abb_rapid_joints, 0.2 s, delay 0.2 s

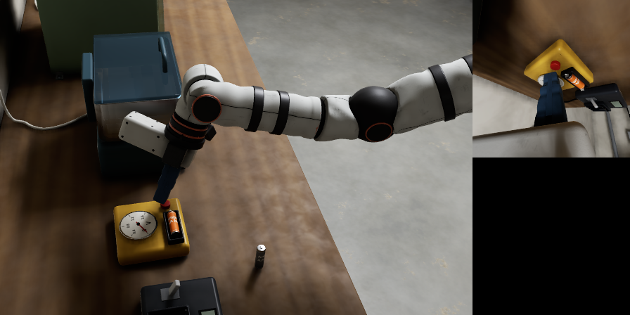R joints 54 12 45 21 -80 -73, 628 -283 64, 38 19 -91, -85 45 -26, 0. Torso joints 858. Camera 667 369 718, -19 -73 -66, -98 21 5
MoveAbsJ [54.4,12.1,45.2,21.3,-79.6,-73.3], vmax, fine, tool0;
g_MoveTo 0.0;
Set_torso [858.3];

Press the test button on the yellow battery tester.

MoveAbsJ [49.0,13.0,69.4,22.4,-97.2,-65.5], vmax, fine, tool0;
g_MoveTo 71.8;
